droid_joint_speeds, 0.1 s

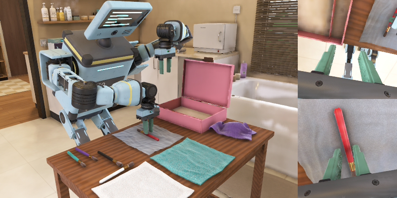R joints 115 14 -96 100 -99 84 -90, 452 -1 753, 0 -1 -100, -5 -100 1, 22. L joints 156 49 -95 123 119 -96 74, 387 199 1011, -1 0 -100, -2 -100 0, 44. Torso joints 316. Base. Camera 1265 -785 1287, -68 66 -31, 70 71 -3

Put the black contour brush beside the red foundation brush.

[0.14, 0.11, 0.13, 0.15, 0.15, 0.13, 0.02, 0.75, 0.00, 0.00, 0.00, 0.00, 0.00, 0.00, 0.00, 0.60, 0.000, 0.000, 0.000, 0.00]
